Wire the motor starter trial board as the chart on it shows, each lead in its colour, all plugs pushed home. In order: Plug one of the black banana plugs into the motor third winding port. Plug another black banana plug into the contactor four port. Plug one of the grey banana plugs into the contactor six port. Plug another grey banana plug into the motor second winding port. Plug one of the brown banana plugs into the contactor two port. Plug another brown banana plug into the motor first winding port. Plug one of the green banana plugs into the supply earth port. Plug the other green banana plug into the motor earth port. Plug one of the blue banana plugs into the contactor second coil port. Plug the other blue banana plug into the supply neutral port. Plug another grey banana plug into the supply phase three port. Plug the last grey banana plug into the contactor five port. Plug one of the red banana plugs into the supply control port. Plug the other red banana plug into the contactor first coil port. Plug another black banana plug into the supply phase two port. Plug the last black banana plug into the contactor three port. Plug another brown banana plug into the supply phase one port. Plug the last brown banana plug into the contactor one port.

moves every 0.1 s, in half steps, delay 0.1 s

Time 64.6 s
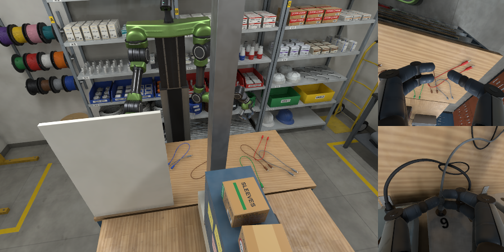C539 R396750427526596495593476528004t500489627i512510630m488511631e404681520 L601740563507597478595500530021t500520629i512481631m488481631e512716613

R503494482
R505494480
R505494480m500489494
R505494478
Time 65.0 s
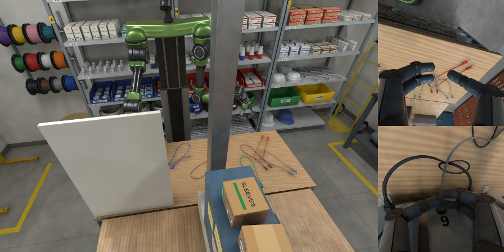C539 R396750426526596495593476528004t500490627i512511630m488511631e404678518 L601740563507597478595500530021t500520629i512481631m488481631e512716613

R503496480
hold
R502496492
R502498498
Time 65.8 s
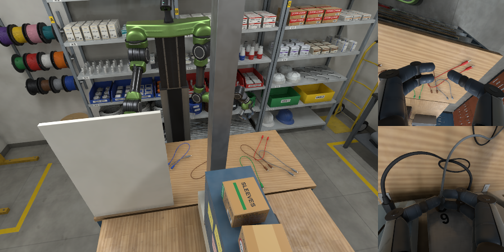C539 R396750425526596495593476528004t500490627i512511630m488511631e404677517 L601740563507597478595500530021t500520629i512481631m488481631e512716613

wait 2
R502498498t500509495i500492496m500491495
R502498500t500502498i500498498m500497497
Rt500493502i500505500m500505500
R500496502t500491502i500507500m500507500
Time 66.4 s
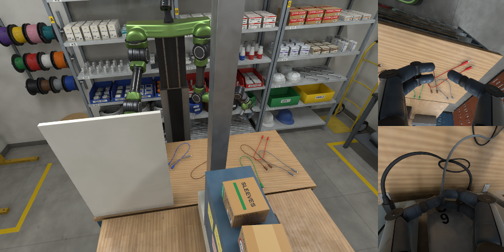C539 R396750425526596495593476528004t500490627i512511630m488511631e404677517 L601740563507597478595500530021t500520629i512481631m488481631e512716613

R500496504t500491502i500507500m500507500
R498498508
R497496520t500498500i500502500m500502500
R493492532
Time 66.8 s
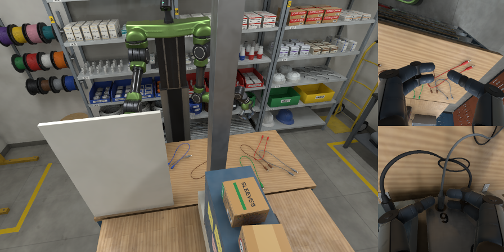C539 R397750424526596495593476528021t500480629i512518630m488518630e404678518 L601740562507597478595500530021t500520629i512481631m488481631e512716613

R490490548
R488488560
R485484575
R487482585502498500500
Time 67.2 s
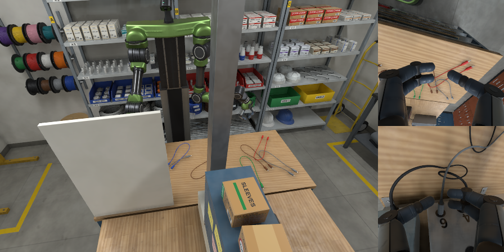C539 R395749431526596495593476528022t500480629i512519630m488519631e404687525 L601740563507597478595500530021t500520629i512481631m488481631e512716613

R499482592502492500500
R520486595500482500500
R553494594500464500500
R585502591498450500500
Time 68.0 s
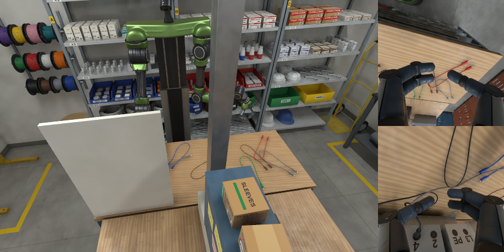C539 R411747460526597503577478559022t500480629i512519630m488519631e410707554 L601740563507597478595500530021t500520629i512481631m488481631e512716613

R629516585494432502500
R629518585492432502500
R631520581492432502500
R633522577490434502500
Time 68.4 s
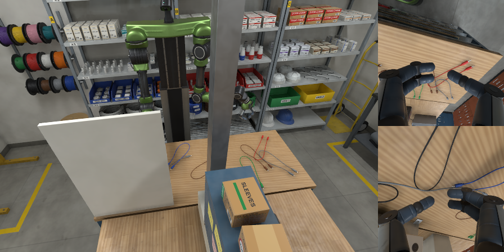C539 R433750474521597509548482586022t500480629i512519630m488519631e415712568 L601740563507597478595500530021t500520629i512481631m488481631e512716613

R633526573490434500500
R635528573490434500500
R635530571488436500500
R635530571488436500500
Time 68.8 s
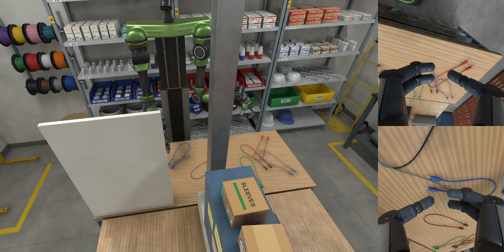C539 R456754487515598510512488598022t500480629i512519630m488519631e417714577 L601740563507597478595500530021t500520629i512481631m488481631e512716613

R629530569488438500500
R620528566488442498500
R598522554490454498500
R571516539492468498500
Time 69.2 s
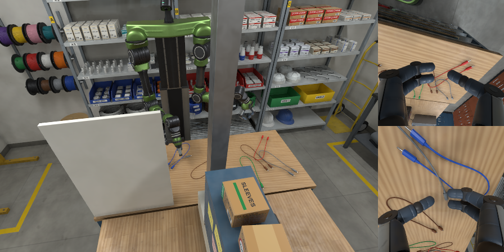C539 R478759498510599508476495597022t500480629i512519630m488519631e419715581 L601740563507597478595500530021t500520629i512481631m488481631e512716613

R539508523496482498500
hold
R504500504
hold
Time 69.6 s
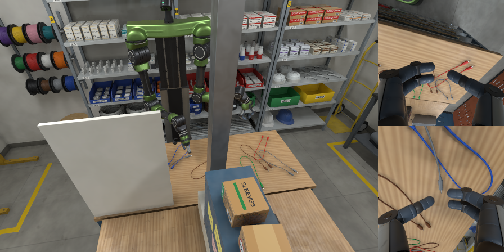C539 R487761503510599506462498592022t500480629i512519630m488519631e420715582 L601740563506597478595500530021t500520629i512481631m488481631e512716613

hold
hold
R502514502500502500500
R506532504500506498500
R510554506500508498500
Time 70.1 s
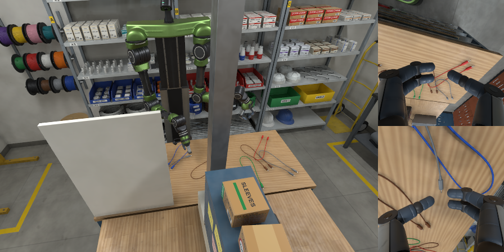C539 R488763503510599506462498593022t500480629i512519630m488519631e420715582 L601740563507597478595500530021t500520629i512481631m488481631e512716613

R512568508500508498500
R508568506
R504556506498504500500
R498540502
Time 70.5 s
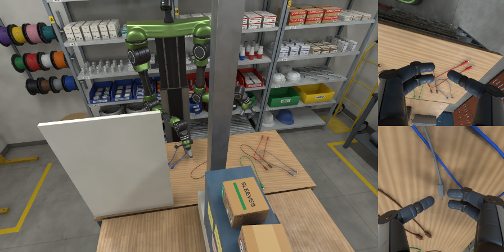C539 R490773504511599506466498594022t500480629i512519630m488519631e420715582 L601740563506597478595500530021t500520629i512481631m488481631e512716613

R494528500
R488516498
R482508497
R484506497
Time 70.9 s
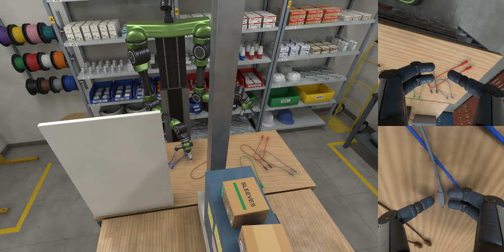C539 R489778503511599505467499594022t500480629i512519630m488519631e420715582 L601740563506597478595500530021t500520629i512481631m488481631e512716613

R488508498t500500501
hold
R494508500502500500500i500500501
Rt500499502
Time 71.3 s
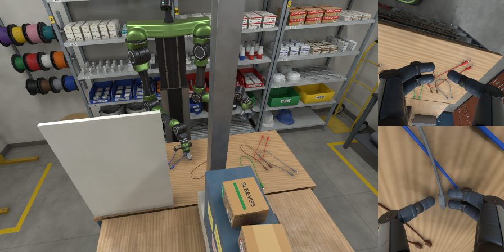C539 R488778503511599505467499594020t500481628i512519630m488519631e420715582 L601740563506597478595500530021t500520629i512481631m488481631e512716613

hold
hold
R494510502t500502502i500496501m500496500
Rt500504501m500495500
R492512504i500495501m500495500
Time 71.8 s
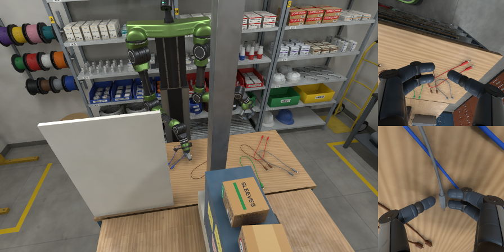C539 R488778503512599505467499594019t500482629i512518630m488518631e420715582 L601740563506597478595500530021t500520629i512481631m488481631e512716613

Rt500504501i500495500m500495500
Rt500504501i500496501m500495500
Rt500501501i500496501m500495500
Rt500501500i500499500m500499499
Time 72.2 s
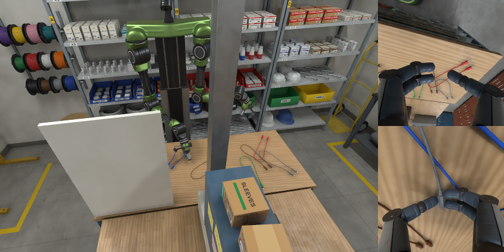C539 R488778502512599505467499594009t500487628i512513630m488513631e420715582 L601740563506597478595500530021t500520629i512481631m488481631e512716613

Rt500505497i500496498m500496497
Rt500510494i500493496m500493495
Rt500511494i500492496m500491495
hold
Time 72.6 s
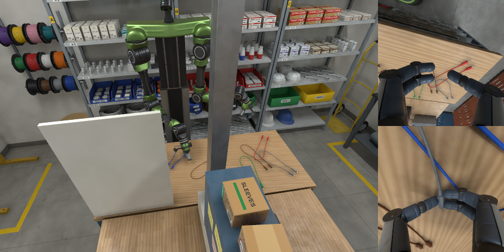C539 R488778502511599505467499594007t500488627i512512629m488511630e420715582 L601740563506597478595500530021t500520629i512481631m488481631e512716613

Rt500509495m500492496
hold
R496506504
R496502504
R496492504
R496478504
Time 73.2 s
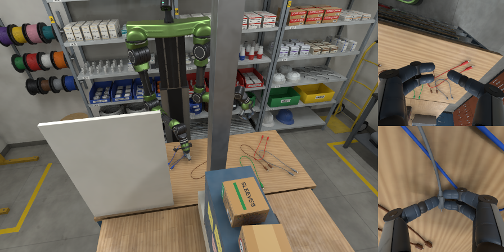C539 R487779503511599506467498594006t500488627i512512629m488511630e420715582 L601740563506597478595500530021t500520629i512481631m488481631e512716613

R492456500500502500500
R488434496500504500500t500506498i500495498m500495498
R472418489500512502500
R451410478500522502500
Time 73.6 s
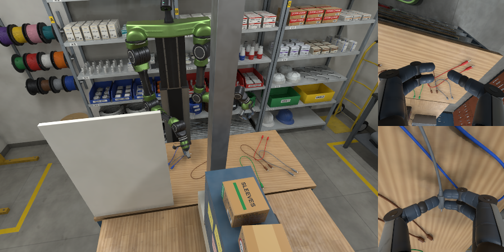C539 R486773503511599506468498595006t500489627i512512630m488511630e419715583 L601740563506597478595500530021t500520629i512481631m488481631e512716613

R427408465500532504500t500506496i500494497
R408410455500540504500t500508495i500493497m500493496
R396414450502546506500t500509494i500492496m500492495
R388420448502548506500
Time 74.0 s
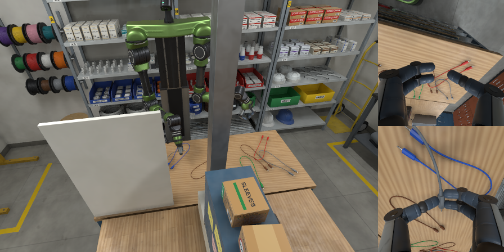C539 R476758497511599504483498599006t500489627i512512630m488511630e418715582 L601740563506597478595500530021t500520629i512481631m488481631e512716613

R384426444500550506500t500509495i500491496m500491496
R382432444500550506500
R378438440500552506500
R376444441498552504500
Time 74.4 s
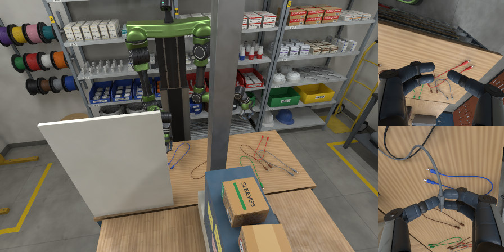C539 R455744487509600502515497599005t500489627i512512630m488511630e417715579 L601740563506597478595500530021t500520629i512481631m488481631e512716613

R374452439498552504500
R372456439498552504500
R372462437498552506500
R370466437496552506500
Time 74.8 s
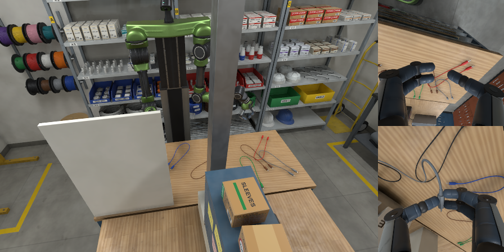C539 R434736476507600499544498590005t500489627i512512630m488511631e417713571 L601740563506597478595500530021t500520629i512481631m488481631e512716613

R370472437496552506500
R368476437496554506500
R368480437496554504500
R368484437494554506500
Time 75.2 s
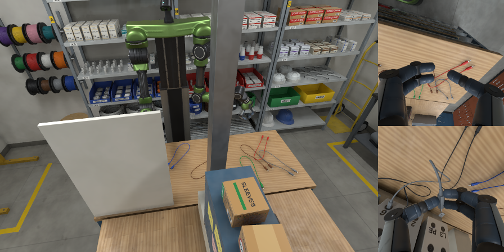C539 R412731465504600495569501572005t500489627i512512630m488511631e414710561 L601740563506597478595500530021t500520629i512481631m488481631e512716613

R368488437494554506500
R370490437492554506500
R374492437492552506500
R384496436492550506500
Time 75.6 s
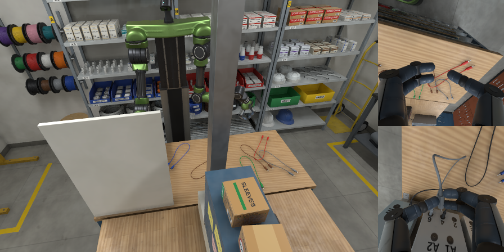C539 R390729454499600492588505547005t500489627i512512630m488511631e409705550 L601740563507597478595500530021t500520629i512481631m488481631e512716613

R406500435494540506500
R438504434496528504500
R468506433496516504500
R492506436
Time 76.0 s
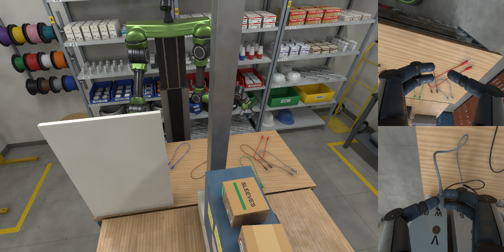C539 R375730443495599490596508526005t500489627i512512630m488511631e404698538 L601740563507597478595500530021t500520629i512481631m488481631e512716613

R504506444498504502500
R506504458
R505502474
R504500488t500506497i500494496m500494496
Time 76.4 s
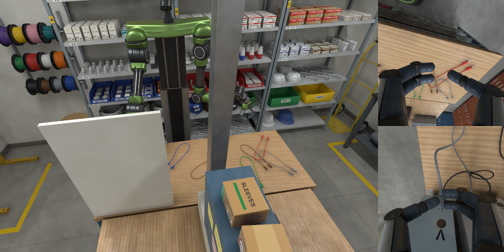C539 R374731433493599490597509523005t500489627i512512630m488511631e404690529 L601740563507597478595500530021t500520629i512481631m488481631e512716613

hold
hold
R500498502t500506497i500494497
hold
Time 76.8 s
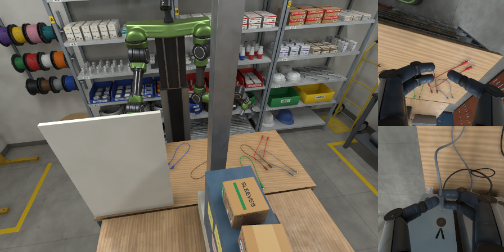C539 R375731432493599490597509523006t500489628i512512630m488511630e404689528 L601740563507597478595500530021t500520629i512481631m488481631e512716613

R500500500494498500500
R502502490472484499500
R501504478450474498500
R503502476454476498500t500507496
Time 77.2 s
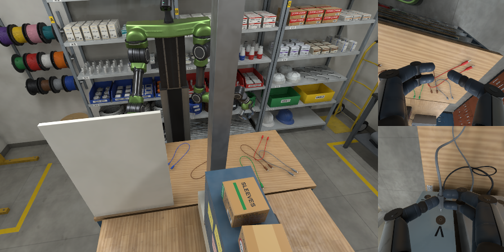C539 R375732431493599485596510525006t500488628i512512630m488511630e404691530 L601740563507597478595500530021t500520629i512481631m488481631e512716613

R503498474470486497500t500508496i500492496m500493496
R505496476488494498500t500507496i500493496
R505498476t500506497i500494497m500494497
R505498480
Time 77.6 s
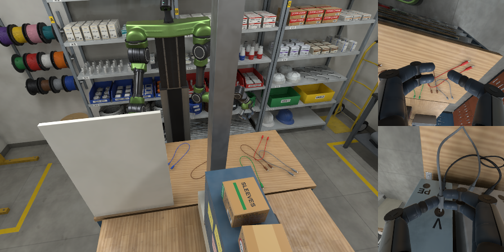C539 R376732426497594465593515533006t500489628i512512630m488511630e403696536 L601740563507597478595500530021t500520629i512481631m488481631e512716613

R503500486
R500498492
Rt500507496i500493496
Rt500508496i500492496m500493496
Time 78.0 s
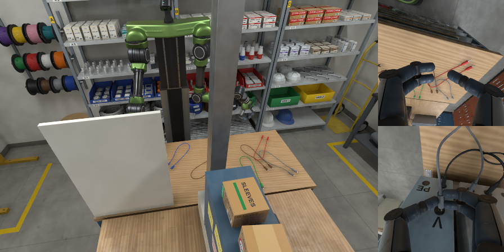C539 R376732423497594465593515533006t500489628i512512630m488511630e403695534 L601740563507597478595500530021t500520629i512481631m488481631e512716613

Rt500509494i500492495m500492495
Ri500491495m500491495
R502496498
Rt500509495
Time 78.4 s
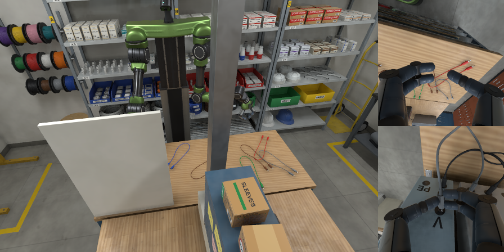C539 R376732423497594465593515533005t500489627i512512630m488511630e403695534 L601740563507597478595500530021t500520629i512481631m488481631e512716613

hold
R502496496t500512492i500488493m500488493
R502496490t500513492
R503496484i500487493m500487493
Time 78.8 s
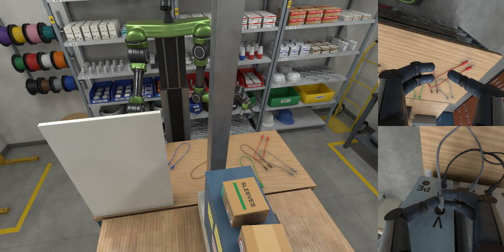C539 R376732423497594465593515533005t500489627i512512630m488511630e403695534 L601740563507597478595500530021t500520629i512481631m488481631e512716613

R505494478t500513492
R507492474498500500500
R507492472
R507490472
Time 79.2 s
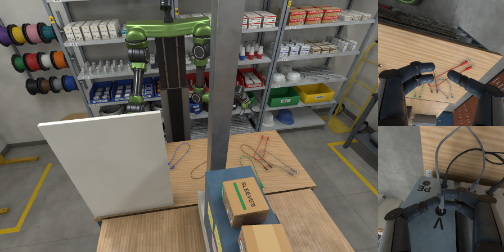C539 R375733423497594465593515533005t500490627i512512630m488512630e403693533 L600740563507597478595500530021t500520629i512481631m488481631e512716613

R509490472
R505492482
R502498502t500512492m500485492
R502498506t500512492i500497499
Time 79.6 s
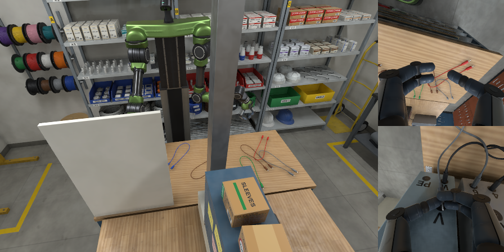C539 R376732420497593464593515533000t500492626i512502625m488512631e403692531 L601740563507597478595500530021t500520629i512481631m488481631e512716613

hold
R502500506m500483490
hold
hold
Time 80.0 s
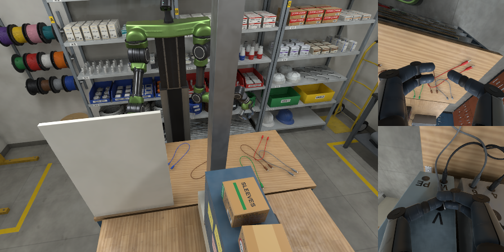C539 R377732420497593464593515533000t500496624i512501625m488508630e403693531 L601740563507597478595500530021t500520629i512481631m488481631e512716613

Rt500508496i500495499m500491495
Ri500494499m500495500
Rt500506497i500493498
Rt500507496i500492497m500495499
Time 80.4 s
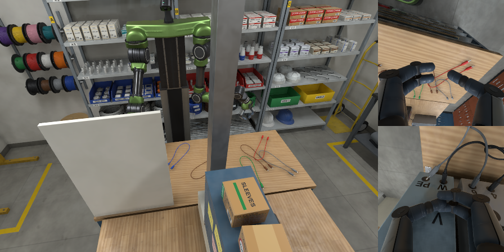C539 R377732420497593464593515533000t500500623i512502626m488498625e403693532 L601740563507597478595500530021t500520629i512481631m488481631e512716613

R498498504t500508496i500492497
Ri500492496m500495497
Rt500505498i500495498m500498499
Rt500501501i500497500m500501501
